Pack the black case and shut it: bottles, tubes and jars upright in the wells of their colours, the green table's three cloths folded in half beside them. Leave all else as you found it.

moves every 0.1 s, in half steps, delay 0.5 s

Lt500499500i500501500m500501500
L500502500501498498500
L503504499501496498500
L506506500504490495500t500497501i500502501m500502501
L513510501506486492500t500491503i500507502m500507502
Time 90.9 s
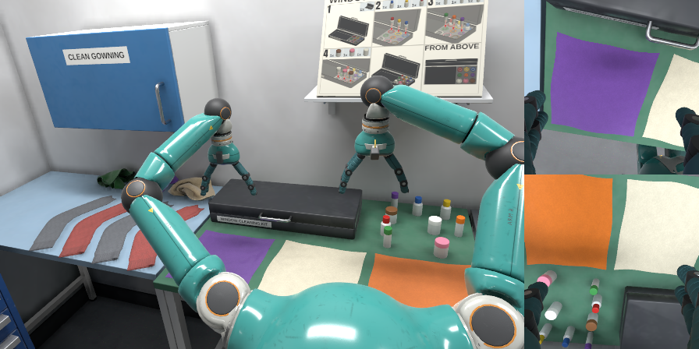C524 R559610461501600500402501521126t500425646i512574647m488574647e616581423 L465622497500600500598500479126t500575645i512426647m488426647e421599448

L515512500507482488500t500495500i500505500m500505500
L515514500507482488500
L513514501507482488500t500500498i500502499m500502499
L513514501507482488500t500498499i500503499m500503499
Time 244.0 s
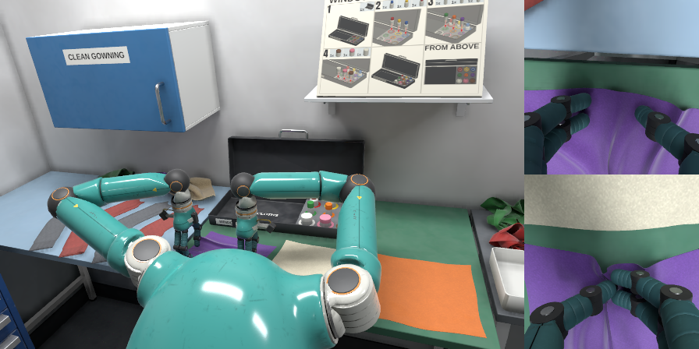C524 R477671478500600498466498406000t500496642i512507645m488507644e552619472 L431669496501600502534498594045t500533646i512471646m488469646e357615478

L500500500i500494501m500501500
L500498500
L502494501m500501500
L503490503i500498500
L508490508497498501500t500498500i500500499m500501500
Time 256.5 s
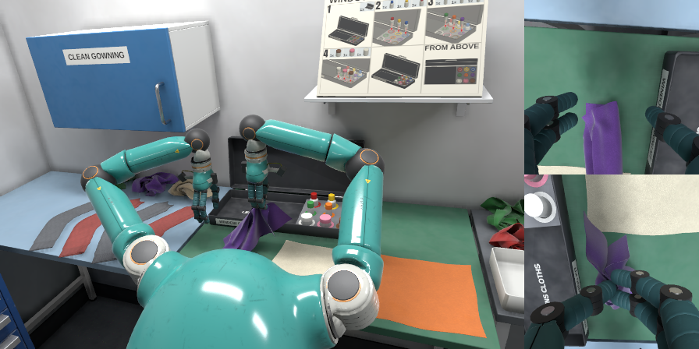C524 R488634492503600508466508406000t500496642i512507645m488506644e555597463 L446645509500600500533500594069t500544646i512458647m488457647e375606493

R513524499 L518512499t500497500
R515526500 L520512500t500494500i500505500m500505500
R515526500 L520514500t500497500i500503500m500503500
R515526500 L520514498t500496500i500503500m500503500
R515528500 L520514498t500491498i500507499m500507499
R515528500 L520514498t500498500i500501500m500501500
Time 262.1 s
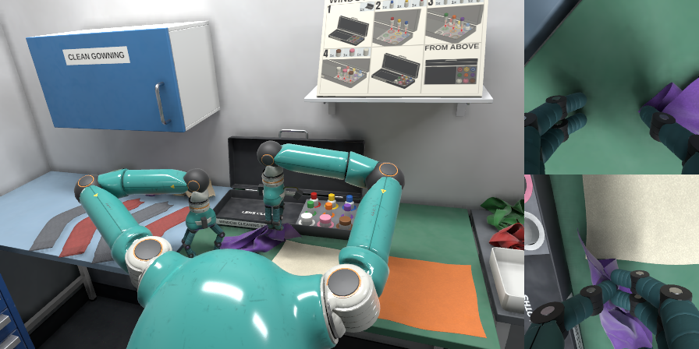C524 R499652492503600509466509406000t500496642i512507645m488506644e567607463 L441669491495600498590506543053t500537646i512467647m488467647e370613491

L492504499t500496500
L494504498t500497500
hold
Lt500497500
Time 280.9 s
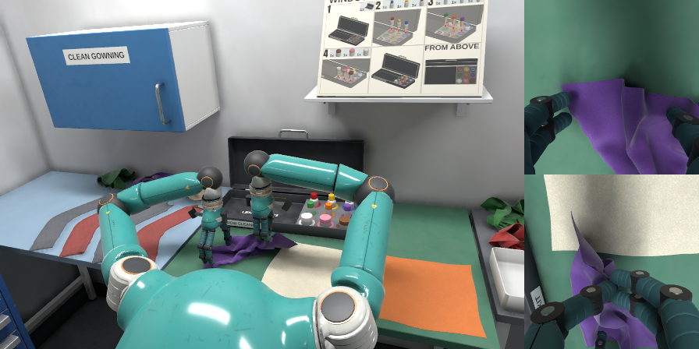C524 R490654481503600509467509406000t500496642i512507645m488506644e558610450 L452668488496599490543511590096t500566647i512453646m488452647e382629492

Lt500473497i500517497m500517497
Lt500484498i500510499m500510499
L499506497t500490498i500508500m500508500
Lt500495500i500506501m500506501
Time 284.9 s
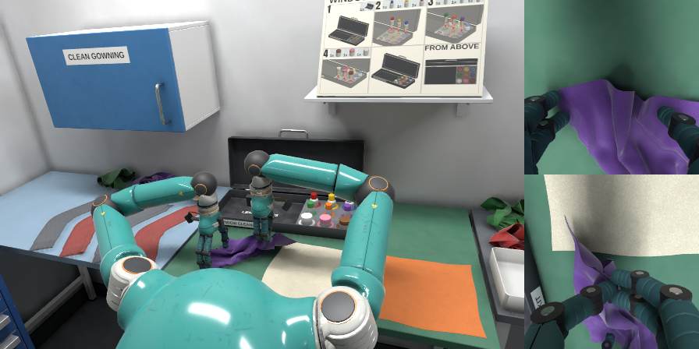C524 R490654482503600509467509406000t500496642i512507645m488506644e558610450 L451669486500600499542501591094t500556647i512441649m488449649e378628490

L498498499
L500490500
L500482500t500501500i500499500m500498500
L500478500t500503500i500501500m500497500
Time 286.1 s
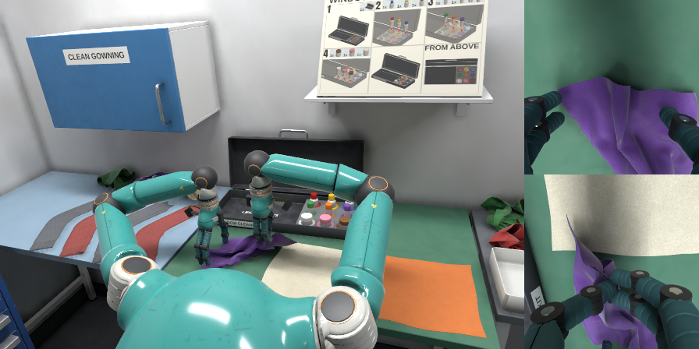C524 R490655482503600508467509406000t500496642i512507645m488506644e558610450 L451665487498600498544503590097t500558645i512443647m488444647e379627490

L504496506t500498500i500504500m500504500
L504496506t500497500i500505500m500505500
L504496506t500497500i500504500
L504496506t500493500i500505500m500505500
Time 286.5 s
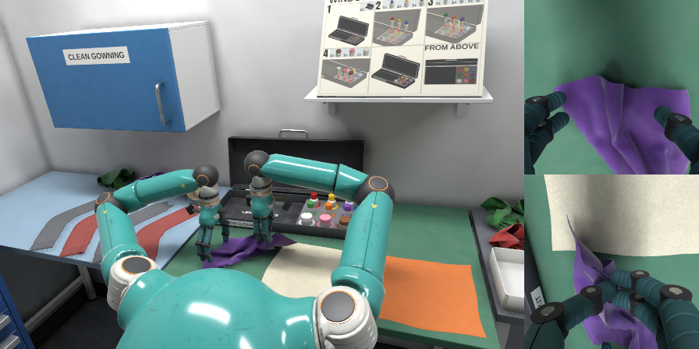C524 R490655482503600508467509406000t500496642i512507645m488506644e558610450 L452664488499600498545503589087t500552646i512447647m488449647e380627491

L504498506t500497500i500505500m500505500e503492499
L504498506t500494500i500505500m500505500e499486497
L504498506t500498500i500505500m500505500
L504498506t500494500i500505500m500505500
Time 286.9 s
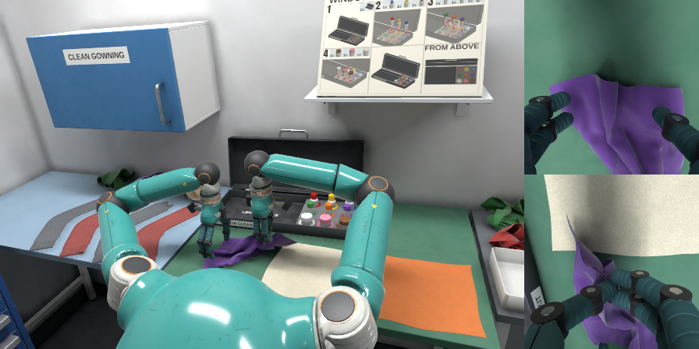C524 R490655482503600508467509406000t500496642i512507645m488506644e558610450 L452663490499600498545503589080t500550646i512451647m488454647e381627491

L504500506i500505500m500505500
L504500506t500496500i500505500m500505500
L504500506t500495500i500505500m500505500
L504500506t500495500i500505500m500505500
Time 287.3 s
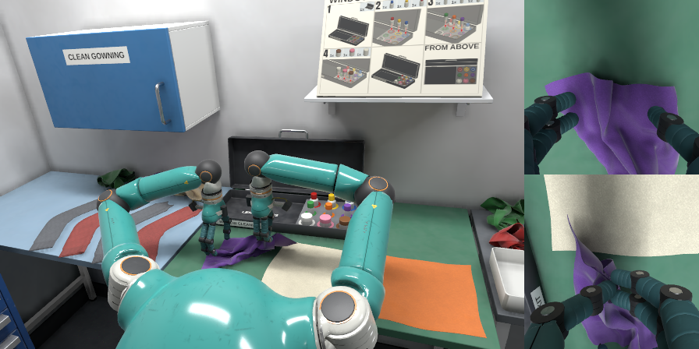C524 R490655482503600508467509406000t500496642i512507645m488506644e558610450 L453663491499600498545503589070t500545646i512457647m488459647e382626491

L507500505t500495500i500505500m500505500
L507500505t500495500i500505500m500505500
L504502506t500495500i500505500m500505500
L502502505t500495500i500505500m500505500
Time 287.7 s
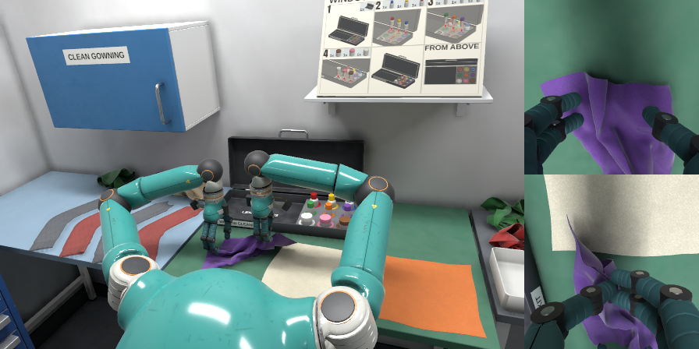C524 R490655482503600508467509406000t500496642i512507645m488506644e558610450 L454663492499600498545503589059t500540646i512462647m488464647e383625492

L504500506t500494500i500505500m500505500
L504500506t500494500i500506500m500506500e503490499
L504500506t500494500i500506500e501488498
L504500506t500497499i500502499m500502499
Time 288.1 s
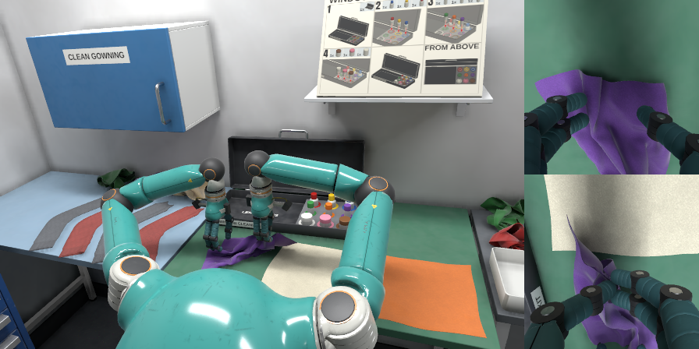C524 R490655482503600508467509406000t500496642i512507645m488506644e558610450 L455663494499600498545503589047t500534646i512468647m488470647e384626492

L503504503t500491497i500507498m500507498
L500508500t500498500i500502500m500501500
L499512497t500500501m500499501
L499512497t500505501i500497501m500495501
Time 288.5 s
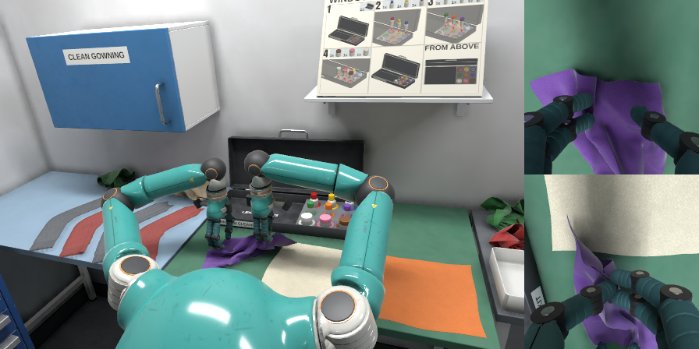C524 R490654482503600509467509406000t500496642i512507645m488506644e558610450 L456663495499600498545503589033t500526646i512475647m488477647e385624493

L499512497t500504500i500496500m500495500
L497512497t500504500i500496500m500496500
L496510494t500504500i500495500m500495500
L498510495t500504500i500496500m500496500
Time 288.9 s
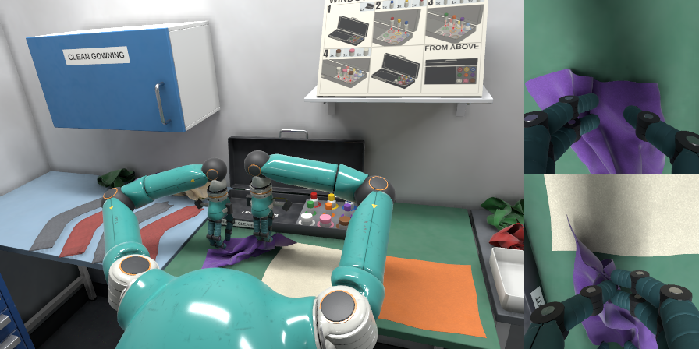C524 R490655482503600508467509406000t500496642i512507645m488506644e558610450 L457664495498600498545503589024t500521645i512479646m488480646e385625493

L498510495t500505500i500495500m500495500
L498510495m500496500
L497508497t500504500i500496500m500496500
L497508497t500502500i500497500
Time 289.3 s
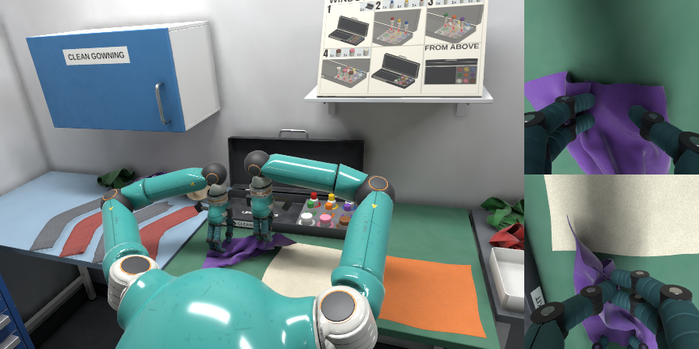C524 R490655482503600508467509406000t500496642i512507645m488506644e558610450 L456667495499600498545503589034t500526645i512475647m488475647e384626493

L499508497i500497500
hold
Li500495501
hold
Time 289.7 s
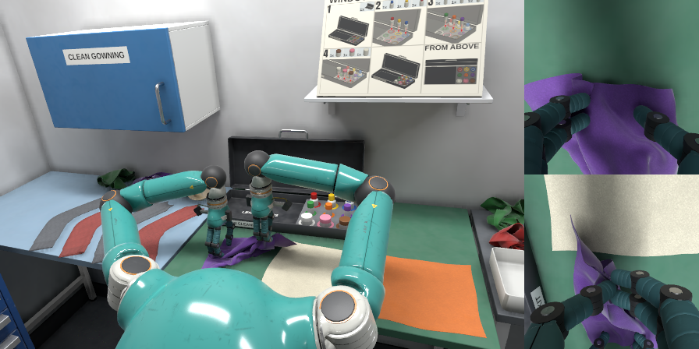C524 R490655482503600508467509406000t500496642i512507645m488506644e558610450 L456669494499600498545502589044t500531645i512470646m488470647e383627492

Li500495501
Li500494501
hold
Lt500501501i500494502
Li500497501
Lt500495499i500502500m500504499
L500506500497500501500t500489498i500508499m500508499
Lt500482495i500513497m500514497
Lt500479494i500515497m500515497
Lt500487496i500510498m500510498
Lt500497500i500505500m500504500
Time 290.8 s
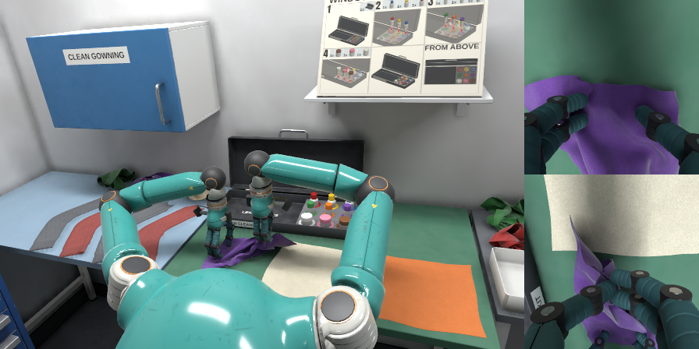C524 R490655482503600508467509406000t500496642i512507645m488506644e558610450 L455669493499600498545502589047t500533646i512468646m488468646e383627492

Lt500502502i500501501m500500501
Lt500507503i500496502m500495502
Lt500511504i500491503m500491503
Lt500512503i500490502m500490502
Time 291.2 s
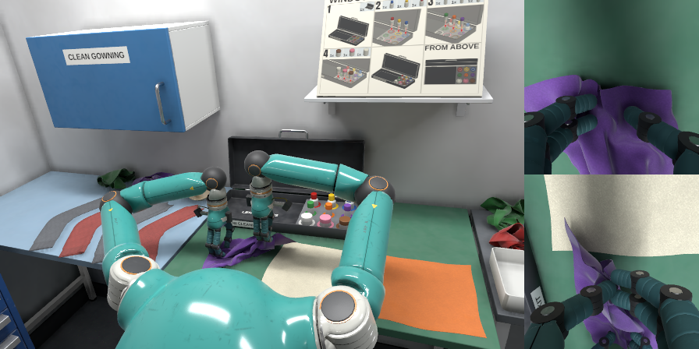C524 R490655482503600508467509406000t500496642i512507645m488506644e558610450 L455670493498600497545504589015t500514641i512482644m488483644e383628492

Lt500511503i500491502
Lt500511503i500493501m500495501
Lt500510503i500497501
Lt500510502m500497500
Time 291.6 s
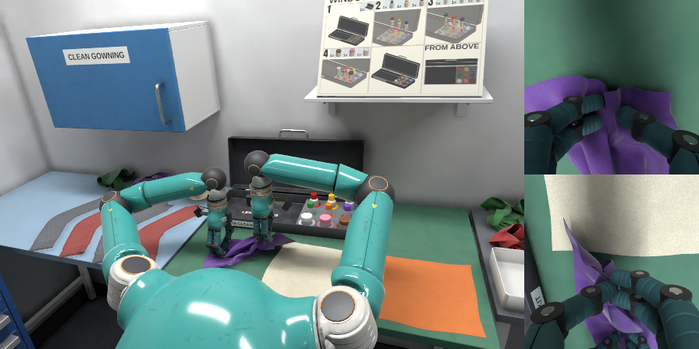C524 R490655482503600508467509406000t500496642i512507645m488506644e558610450 L455670493498600497545504589014t500515642i512484644m488484644e383628492

Lt500501501i500502500m500501500
Lt500496500i500505499m500505499
Lt500492498i500508498m500508498
L500504500t500492498i500508498m500508498
